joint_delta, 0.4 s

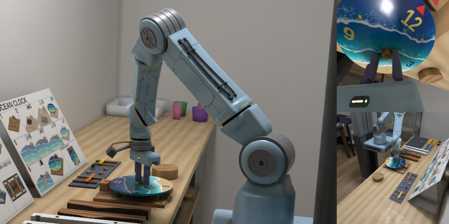R joints 14 42 -32 115 29 40 50, 421 -283 56, 0 1 -100, 72 -70 -1, 32. Torso joints 506. Base. Camera 118 1311 534, 14 -98 -17, -99 -15 5

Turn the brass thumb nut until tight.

R588466641506357446155500 B500500500
